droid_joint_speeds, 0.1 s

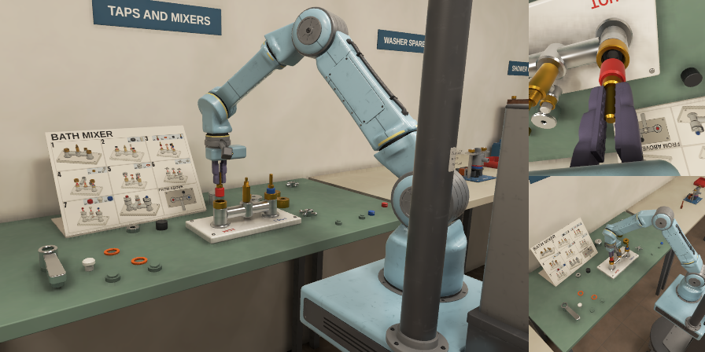R joints -13 35 8 92 -23 63 8, 576 176 152, 0 0 -100, 3 100 0, 9. Torso joints 531. Base. Camera -388 697 397, 80 -56 -21, -57 -82 1

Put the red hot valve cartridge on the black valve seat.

[0.00, 0.08, -0.01, 0.09, 0.05, -0.21, 0.08, 1.00, 0.001, 0.000, 0.000, 0.00]
